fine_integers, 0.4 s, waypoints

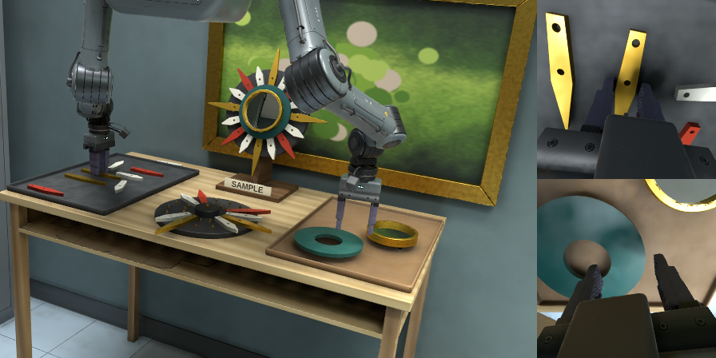R 136 -440 877, 0 0 -100, 21 -98 0, 65. L 246 434 824, 0 0 -100, 100 2 0, 31. Base. Camera -1137 -743 1358, 88 38 -28, 41 -91 9
13558,-44004,87686,31231,3354,-6,6541,24572,43385,82420,22025,22375,-58,3140,0,0,0

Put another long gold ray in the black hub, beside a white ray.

13540,-44014,87675,31230,3353,-6,6541,24612,43424,82018,22023,22366,-31,1640,-6,-4,0
